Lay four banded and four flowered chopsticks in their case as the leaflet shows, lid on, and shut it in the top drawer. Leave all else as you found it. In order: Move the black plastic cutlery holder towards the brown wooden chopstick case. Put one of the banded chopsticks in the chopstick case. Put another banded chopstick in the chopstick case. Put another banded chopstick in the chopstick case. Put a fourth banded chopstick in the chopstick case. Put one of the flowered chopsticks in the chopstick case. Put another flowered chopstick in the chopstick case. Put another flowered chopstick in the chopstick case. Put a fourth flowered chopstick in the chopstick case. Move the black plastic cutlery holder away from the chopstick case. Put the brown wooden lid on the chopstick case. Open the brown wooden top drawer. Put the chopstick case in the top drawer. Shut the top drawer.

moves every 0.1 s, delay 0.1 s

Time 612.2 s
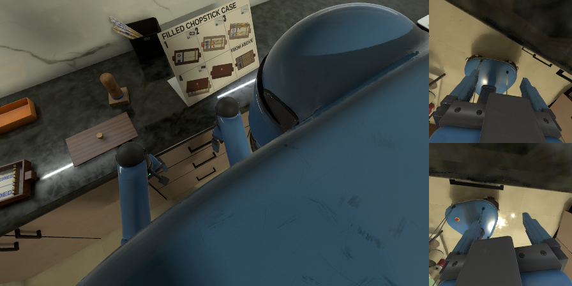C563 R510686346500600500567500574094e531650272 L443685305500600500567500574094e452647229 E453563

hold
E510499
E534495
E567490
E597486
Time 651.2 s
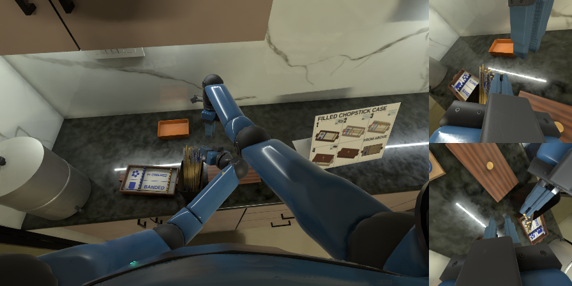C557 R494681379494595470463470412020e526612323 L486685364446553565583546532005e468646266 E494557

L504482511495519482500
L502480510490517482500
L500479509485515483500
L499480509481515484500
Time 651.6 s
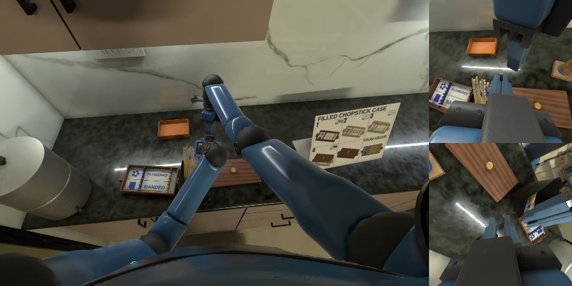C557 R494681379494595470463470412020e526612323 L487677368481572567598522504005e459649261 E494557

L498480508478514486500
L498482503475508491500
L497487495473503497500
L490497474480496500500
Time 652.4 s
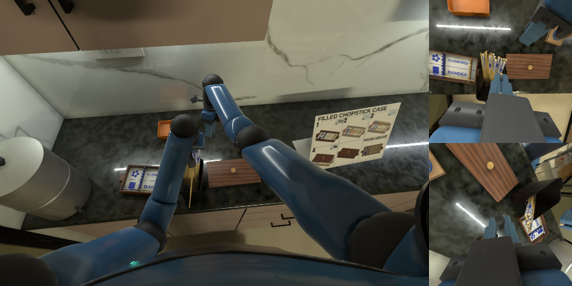C557 R494681379494595470463470412020e526612323 L479671350503597526600498497005e455647269 E494557

L475516443498485500500
L473518446497484499500
L470520448497483499500
L466521451497481499500
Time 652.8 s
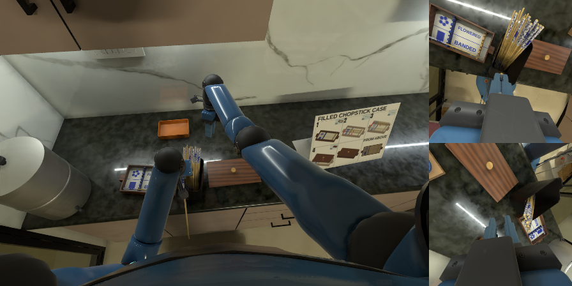C557 R494681379494595470463470412020e526612323 L468678325500597523598496519005e447652245 E494557

L463521453497480499500
L459523457497478498500
L456525463497476498500
L452528473497474499500
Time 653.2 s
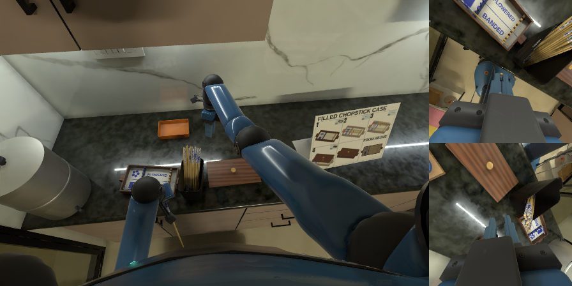C557 R494681379494595470463470412020e526612324 L450688305496598518586494550005e443650221 E494557

L450530483497473499500
L448530497496472498500
L448529510496472498500
L450527522497474499500
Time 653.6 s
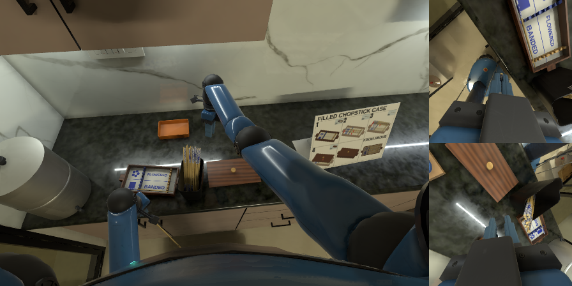C557 R494681379494595470463470412020e526612324 L428701300495599510558495581005e452648215 E494557

L454525532497477499500
L459521540497480499500
L463518546498482499500
L467516550498484499500
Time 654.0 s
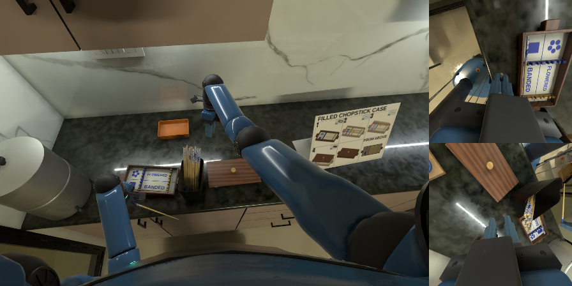C557 R494681379494595470463470412020e526612323 L409712314495600504527498596005e448652237 E494557

L471514549498486499500
L478510540499489500500
L485506529500492500500
L492502516500496500500
